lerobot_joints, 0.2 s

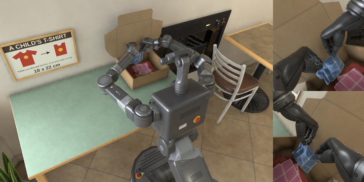R joints 83 44 -58 92 64 -48 18, 668 -154 179, 37 26 -89, 79 42 45, 0, tips 15 42 125, 21 52 126, 4 49 124, -12 47 121, -28 49 110. L joints 94 13 -75 82 37 -55 56, 670 -83 180, 39 -26 -88, -83 33 -46, 0, tips 15 -38 125, 21 -51 126, 4 -51 126, -13 -47 122, -28 -49 109. Torso joints 189. Base. Camera -514 648 1157, 59 -39 -71, -51 -86 4
{"right_j1.pos": 83.3, "right_j2.pos": 44.1, "right_j3.pos": -58.5, "right_j4.pos": 91.9, "right_j5.pos": 64.1, "right_j6.pos": -48.0, "right_j7.pos": 18.5, "right_grip.pos": 0, "right_thumb_x.pos": 14.7, "right_thumb_y.pos": 42.0, "right_thumb_z.pos": 124.9, "right_index_x.pos": 20.7, "right_index_y.pos": 51.7, "right_index_z.pos": 125.9, "right_middle_x.pos": 4.2, "right_middle_y.pos": 48.6, "right_middle_z.pos": 124.4, "right_ring_x.pos": -12.4, "right_ring_y.pos": 46.5, "right_ring_z.pos": 121.4, "right_little_x.pos": -27.9, "right_little_y.pos": 49.0, "right_little_z.pos": 109.6, "left_j1.pos": 93.9, "left_j2.pos": 13.3, "left_j3.pos": -74.7, "left_j4.pos": 81.7, "left_j5.pos": 37.2, "left_j6.pos": -55.1, "left_j7.pos": 55.9, "left_grip.pos": 0, "left_thumb_x.pos": 15.5, "left_thumb_y.pos": -37.6, "left_thumb_z.pos": 125.3, "left_index_x.pos": 20.7, "left_index_y.pos": -51.3, "left_index_z.pos": 125.9, "left_middle_x.pos": 4.4, "left_middle_y.pos": -51.5, "left_middle_z.pos": 125.7, "left_ring_x.pos": -12.5, "left_ring_y.pos": -47.3, "left_ring_z.pos": 121.7, "left_little_x.pos": -27.5, "left_little_y.pos": -48.7, "left_little_z.pos": 109.4, "t1.pos": 188.7, "forward.pos": 0.0, "left.pos": 0.0, "turn_left.pos": 0.0}

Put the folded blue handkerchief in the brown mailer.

{"right_j1.pos": 82.3, "right_j2.pos": 45.2, "right_j3.pos": -59.3, "right_j4.pos": 93.2, "right_j5.pos": 63.4, "right_j6.pos": -46.4, "right_j7.pos": 19.4, "right_grip.pos": 0, "right_thumb_x.pos": 17.2, "right_thumb_y.pos": 61.3, "right_thumb_z.pos": 117.4, "right_index_x.pos": 20.4, "right_index_y.pos": 39.0, "right_index_z.pos": 120.8, "right_middle_x.pos": 4.5, "right_middle_y.pos": 44.8, "right_middle_z.pos": 122.6, "right_ring_x.pos": -12.4, "right_ring_y.pos": 46.5, "right_ring_z.pos": 121.4, "right_little_x.pos": -27.9, "right_little_y.pos": 49.0, "right_little_z.pos": 109.6, "left_j1.pos": 92.9, "left_j2.pos": 13.4, "left_j3.pos": -75.0, "left_j4.pos": 82.6, "left_j5.pos": 36.0, "left_j6.pos": -55.2, "left_j7.pos": 56.8, "left_grip.pos": 0, "left_thumb_x.pos": 16.7, "left_thumb_y.pos": -59.5, "left_thumb_z.pos": 117.0, "left_index_x.pos": 19.7, "left_index_y.pos": -39.2, "left_index_z.pos": 120.9, "left_middle_x.pos": 4.8, "left_middle_y.pos": -46.5, "left_middle_z.pos": 123.0, "left_ring_x.pos": -12.5, "left_ring_y.pos": -47.3, "left_ring_z.pos": 121.7, "left_little_x.pos": -27.0, "left_little_y.pos": -49.3, "left_little_z.pos": 109.3, "t1.pos": 190.8, "forward.pos": -0.1, "left.pos": 0.1, "turn_left.pos": 0.0}
